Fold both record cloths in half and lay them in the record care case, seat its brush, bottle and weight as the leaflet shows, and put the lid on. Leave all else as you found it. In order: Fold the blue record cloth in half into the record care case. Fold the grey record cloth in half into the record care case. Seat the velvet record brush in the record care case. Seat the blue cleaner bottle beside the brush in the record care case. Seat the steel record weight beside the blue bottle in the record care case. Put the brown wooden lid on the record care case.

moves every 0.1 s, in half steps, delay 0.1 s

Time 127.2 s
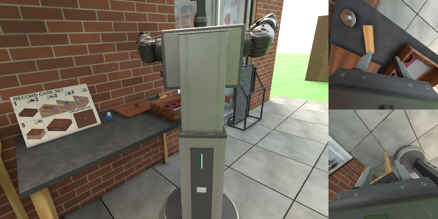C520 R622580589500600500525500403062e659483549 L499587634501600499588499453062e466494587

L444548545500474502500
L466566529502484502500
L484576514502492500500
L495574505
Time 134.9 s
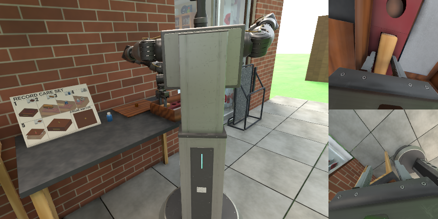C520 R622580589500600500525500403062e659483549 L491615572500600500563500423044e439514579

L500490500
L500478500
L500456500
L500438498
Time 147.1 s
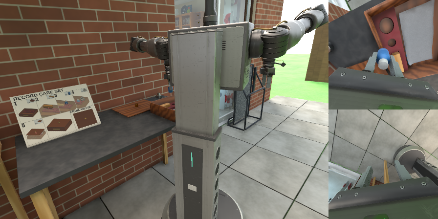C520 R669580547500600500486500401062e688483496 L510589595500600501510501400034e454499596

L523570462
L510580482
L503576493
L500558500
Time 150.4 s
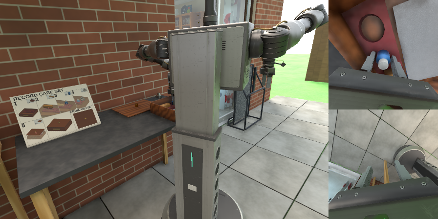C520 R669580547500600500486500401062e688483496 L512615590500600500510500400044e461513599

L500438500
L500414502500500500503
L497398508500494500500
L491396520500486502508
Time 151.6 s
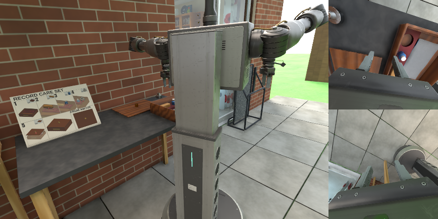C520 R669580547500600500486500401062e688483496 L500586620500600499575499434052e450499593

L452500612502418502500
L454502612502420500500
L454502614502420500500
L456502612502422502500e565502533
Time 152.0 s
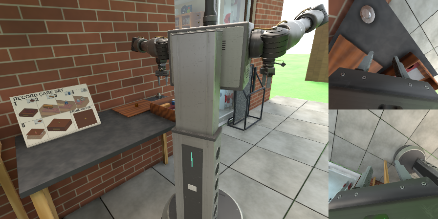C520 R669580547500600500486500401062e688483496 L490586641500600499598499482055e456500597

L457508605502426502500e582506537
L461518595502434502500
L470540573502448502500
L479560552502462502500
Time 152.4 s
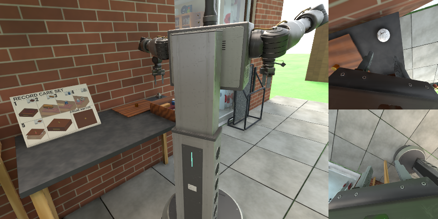C520 R669580547500600500486500401062e688483496 L482589661501600499596500529055e473504604

L488574528500480502500
L494576513
L501560504
L500542500502500502500
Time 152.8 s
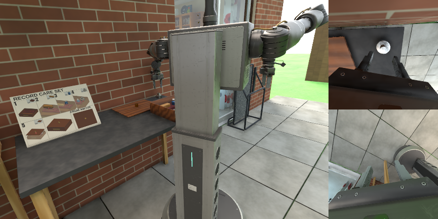C520 R669580547500600500486500401062e688483496 L480602666500600499591500541055e484516606

L500520500
hold
hold
hold
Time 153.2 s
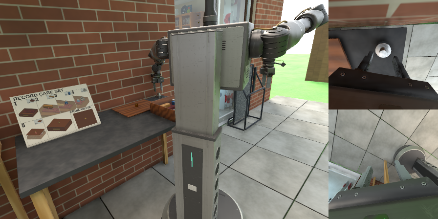C520 R669580547500600500486500401062e688483496 L480606666500600500591500541055e484517606

L500512500
L500524498
L500538498
L502542500
L500538500
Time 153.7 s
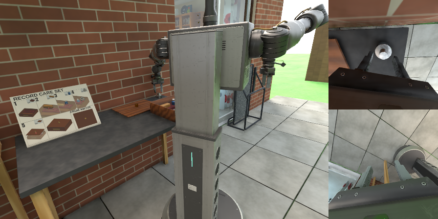C520 R669580547500600500486500401062e688483496 L480611666500600500591500541055e487523606

L500526500502500498460
L500514500502500498460
L498508498500500500460
L500502500500500500460
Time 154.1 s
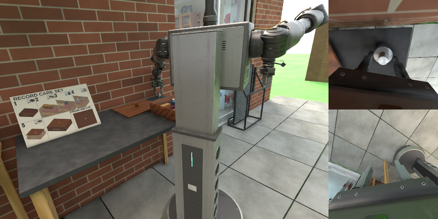C520 R669580547500600500486500401062e688483496 L480616665500600500591500541046e488526606

L502500500500500500461
hold
L500498500
hold
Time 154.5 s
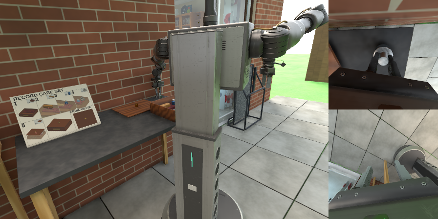C520 R669580547500600500486500401062e688483496 L480616665500600500591500541025e488526606

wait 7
L500496500
hold
hold
L500482500e486482502
L500464500e476466503
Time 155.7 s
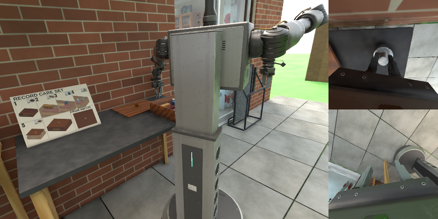C520 R669580547500600500486500401062e688483496 L480616665500600500591500541025e488525606

L500432500e464442503
L502406498e460428504
L507388491500504500500e447414496
L515386480500508500500
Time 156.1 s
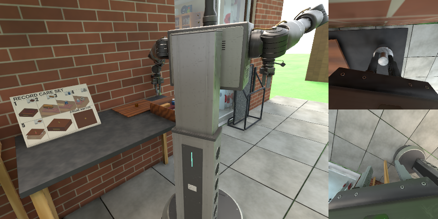C520 R668580547500600500486500401062e688483496 L480603666500600500591500541025e480513606

L530404457500518500500
L543430437500528500500
L562460412500540500500e425460471
L574480396500548498500e442470474
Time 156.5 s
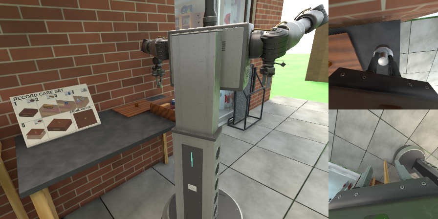C520 R669580547500600500486500401062e688483496 L486587657499600501596500528025e465501601

L582494385498554498500e454480478
L584498383498554498500e476490487
L584496383498554500500e491494495
L584496383498554500500e508488503
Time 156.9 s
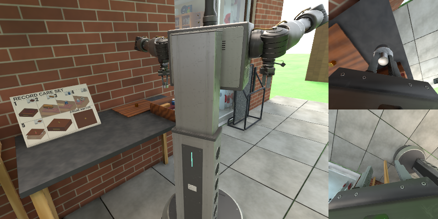C520 R669580547500600500486500401062e688483496 L502586636500600501600500494025e458498598

L584496383498554498500e525480508
L584500385498554498500e539482515
L577508394498550500500e547490519
L565522408498544500500e552502521
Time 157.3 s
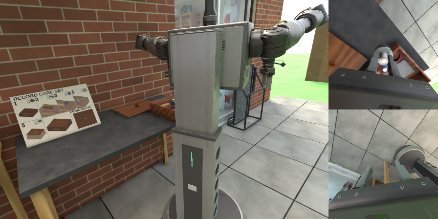C520 R669580547500600500486500401062e688483496 L517586615500600501591500459025e464495600

L548544430498532500500e552518521
L533564451498522498500
L516574473
L506576489
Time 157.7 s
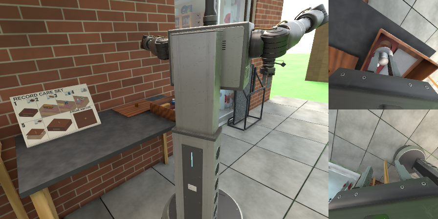C520 R669580547500600500486500401062e688483496 L526596602500600500581500442025e472501604

L500558498500500500500
L500538498
L500516498
hold
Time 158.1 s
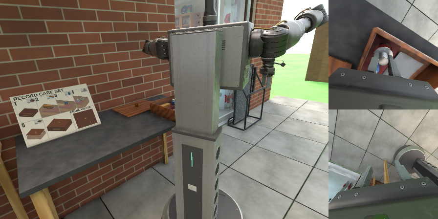C520 R669580547500600500486500401062e688483496 L526607602500600500581500442025e474507604

hold
hold
L500498500
L502502498
L502506498
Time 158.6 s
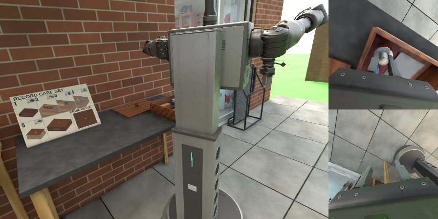C520 R669580547500600500486500401062e688483496 L526607602500600500581500442025e474508604

L502506498
L500506500
L500508498
L500508498
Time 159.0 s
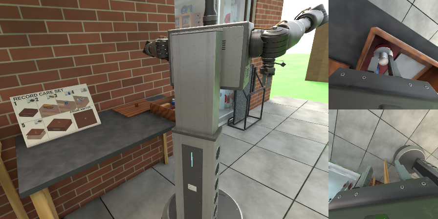C520 R669580547500600500486500401062e688483496 L527609602500600500581500442025e474509605

L500508498
L500506500
L500506500
L500506500
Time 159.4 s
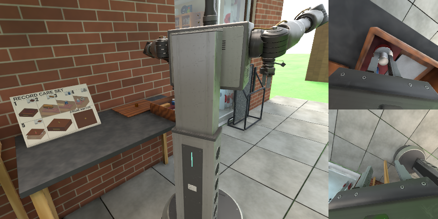C520 R669580547500600500486500401062e688483496 L527612602500600500581500442025e475510605

L500508498
L500508498
L500506498
L500504500
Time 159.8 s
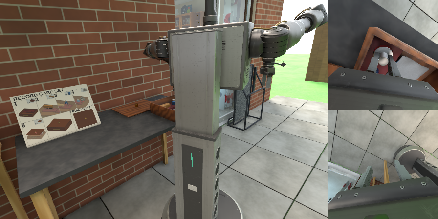C520 R669580547500600500486500401062e688483496 L527614602500600500581500442025e475512605

hold
hold
hold
L500496500
hold
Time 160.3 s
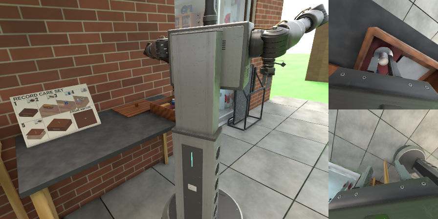C520 R669580547500600500486500401062e688483496 L527614602500600500581500442025e475512605

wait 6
L500496498500500500511
L500500498
hold
hold
hold
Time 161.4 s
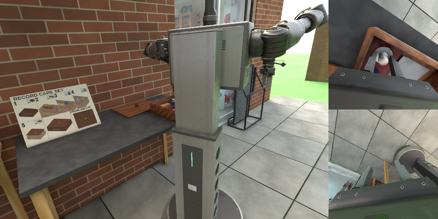C520 R669580547500600500486500401062e688483496 L527614602500600500581500442036e475512605

L500492500
L500480500
L500452500
L500424500
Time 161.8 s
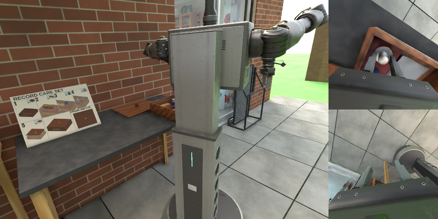C520 R669580547500600500486500401062e688483496 L526612602500600500581500442036e474510605

L500402500
L500398500e489434494
L500410500e493442493
L500436500
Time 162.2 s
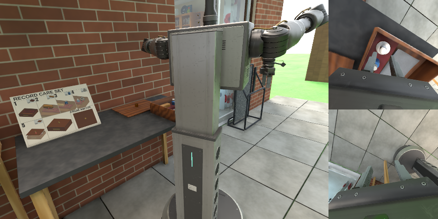C520 R669580547500600500486500401062e688482496 L526593602501600500581500442036e471498603

L500464498
hold
L500496500
hold
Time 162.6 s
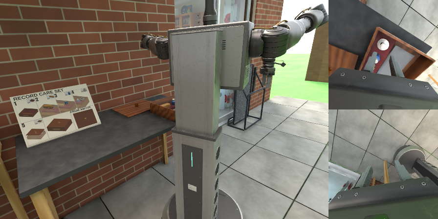C520 R669580547500600500486500401062e688483496 L527587602500600500581500442036e470496603

hold
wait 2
L500502500
hold
hold
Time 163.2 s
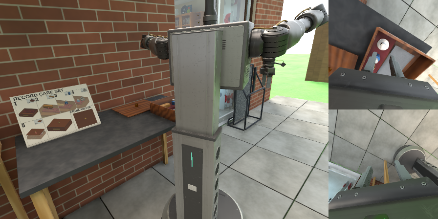C520 R669580547500600500486500401062e688483496 L527587602500600500581500442036e470496603

L500500498
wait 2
B500500501
B500500510
B500500527
R496500503 L496500501 B500500544
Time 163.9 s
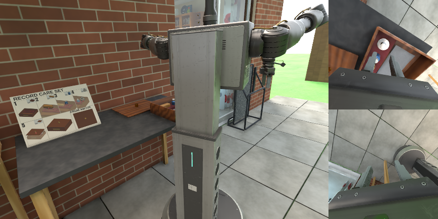C520 R667580549500600500488500401062e687483500 L524587601500600500582500443036e466496600

B500500557
R494498503 B500500565
B500500568
R500498500 B500500564
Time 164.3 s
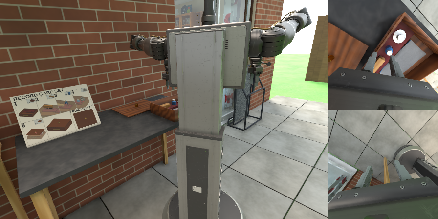C520 R650580569500600500505500400062e678483525 L500587596500600500591500458036e442496583

L502498498 B500500556
B500500544
R502500498 B500500528
R504500497
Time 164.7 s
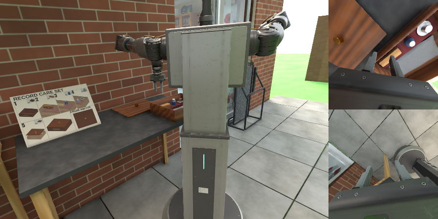C520 R633580583500600500520500402062e668483543 L481587587500600500596500472036e427496568

R506502497 L506500501
L506498501
hold
hold
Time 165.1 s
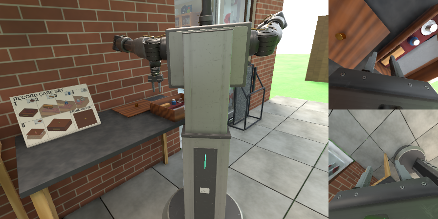C520 R633580584500600500521500402062e668483542 L481587586500600500596500473036e428496568

hold
L494500501500508500506
L490498501500518500515
L482496505500534500500
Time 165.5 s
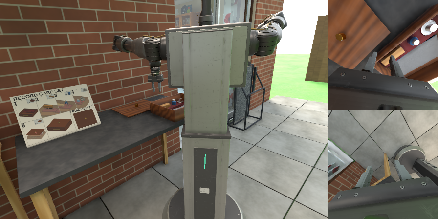C520 R633580584500600500521500402062e668483542 L480587587500600500595500470036e427496568

L473496508500546500515
L461498510500562500500
L455500511500572500500
L453500511500578500500e472494474
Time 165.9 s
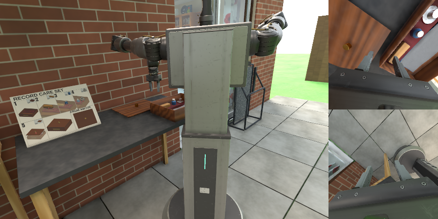C520 R633580584500600500521500402062e668483542 L474587588500600500580500440055e422497564

L453498511500580500500
L455498511500580500500
L453498513502580500500
L453500513502580500500
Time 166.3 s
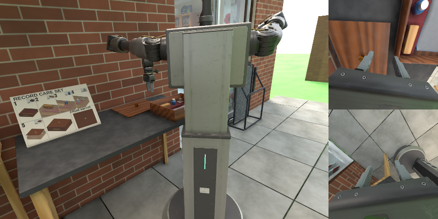C520 R633580584500600500521500402062e668483542 L465586590501600499538499408055e417496559

L453500511500580502500
L453500511500580502500
L453500511500580502500e483496480
L453500511500580500500e483498480
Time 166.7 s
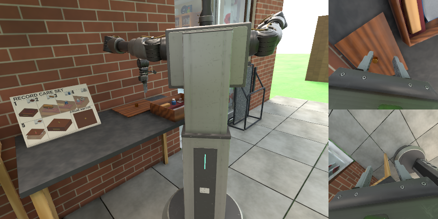C520 R633580584500600500521500402062e668483542 L456587593500600500486500401055e414497555

L453500511500580500500e485498482
L453500511500580500500e485502482
L453500513502580500500e487500482
L453500513502580500500e487498482
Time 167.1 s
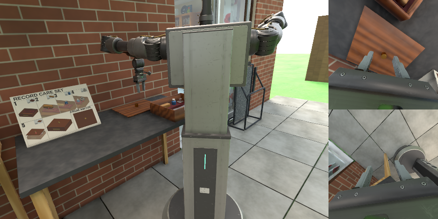C520 R633580584500600500521500402062e668483542 L447587595500600499438500422055e411497551

L455500513500578500500
L459510510500572500500
L463524507500562500500
L471546506500546502500
